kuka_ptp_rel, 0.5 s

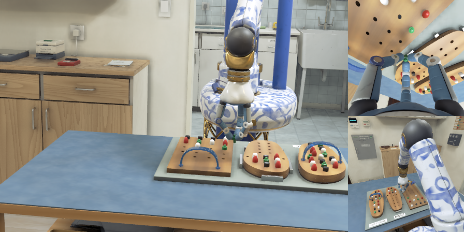R joints -14 35 -18 101 14 46 -114, 537 5 881, 1 0 -100, -24 97 0, 10, tips 0 -14 145, 11 7 144, -11 6 144. Torso joints 516. Base. Camera 1938 19 1269, -96 -13 -24, -14 99 3

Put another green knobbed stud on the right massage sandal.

PTP_REL {A1 -8.79, A2 3.67, A3 1.35, A4 -7.21, A5 -0.76, A6 3.60, A7 5.33}
GRIP(0.0)
